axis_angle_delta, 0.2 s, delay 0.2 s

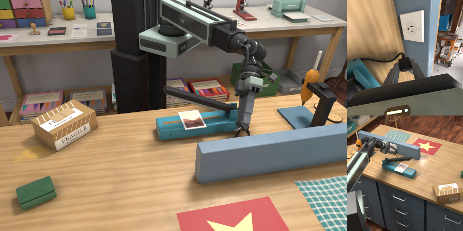R 631 -469 988, 22 -69 -69, 55 -50 67, 35. Camera 837 -1251 1550, -43 70 -58, 84 54 2

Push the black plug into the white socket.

position: 1.2 1.6 1.0; rotation: -0.34 0.50 0.79 22.2; gripper: 2.5
